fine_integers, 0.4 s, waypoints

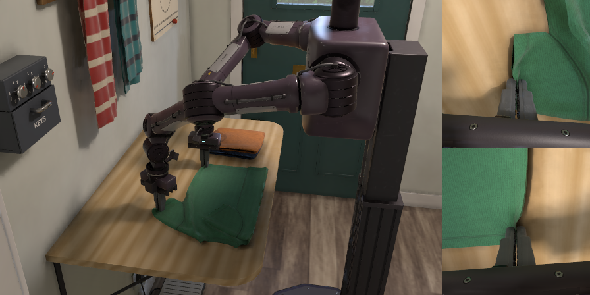R 476 -195 14, 0 -1 -100, 100 0 0, 2. L 557 94 14, 0 0 -100, -91 42 0, 2. Base. Camera 146 1223 861, 16 -87 -47, -98 -18 0
47617,-19482,1449,22145,22201,-24,216,55720,9439,1439,-16886,26471,-29,241,0,0,0

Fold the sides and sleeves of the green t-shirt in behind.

47320,-19503,1261,22136,22139,37,166,55723,9417,1252,-16869,26457,9,215,-13,-25,-2
